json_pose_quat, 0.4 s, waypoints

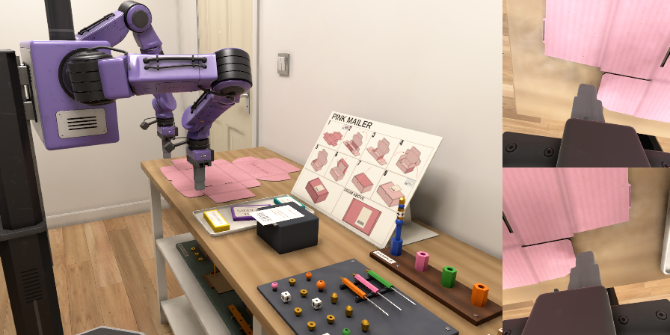R 384 -77 44, -1 -3 -100, -11 -99 3, 0. L 429 322 43, -1 2 -100, -11 -99 -2, 0. Base. Camera -116 -1159 474, 51 80 -30, 84 -54 0
{"right": {"position": [0.384, -0.077, 0.044], "rotation": [0.013, 0.998, -0.054, -0.005], "gripper": 0.000}, "left": {"position": [0.429, 0.322, 0.043], "rotation": [0.011, -0.998, 0.055, 0.003], "gripper": 0.000}, "base": [0.000, 0.000, 0.000]}

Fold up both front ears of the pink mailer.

{"right": {"position": [0.386, -0.078, 0.041], "rotation": [0.013, 0.998, -0.054, -0.001]}, "left": {"position": [0.430, 0.321, 0.041], "rotation": [0.011, -0.998, 0.054, 0.000]}}
